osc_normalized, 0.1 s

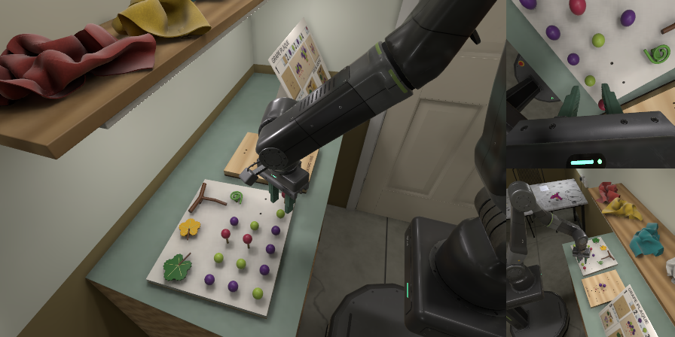R 476 -3 75, 0 0 -100, 90 -43 0, 36. Base. Camera 356 394 583, 31 -66 -69, -93 -37 -6

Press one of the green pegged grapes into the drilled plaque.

[0.001, 0.001, -0.005, 0.000, 0.000, 0.000, 0.35, 0.000, 0.000, 0.000]
